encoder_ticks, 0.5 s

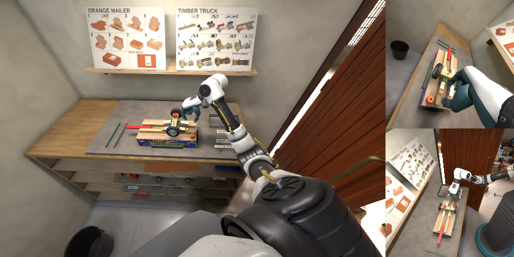R joints 28 35 108 58 -97 -20, 499 -314 224, 0 0 -100, 77 64 0, 21, tips 15 22 124, 15 72 125, 6 44 74, -10 40 66, -21 39 60. Torso joints 445. Base. Head -33 46. Camera 60 -49 689, 59 -37 -72, -54 -84 0
2362,2441,3271,2707,943,1822,21,15,22,124,15,72,125,6,44,74,-10,40,66,-21,39,60,445,0,0,2048,1678,2570

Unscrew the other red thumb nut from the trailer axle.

2418,2171,3228,2109,917,2151,22,15,22,124,15,72,125,6,44,74,-10,40,66,-21,39,59,445,0,0,2048,1679,2570
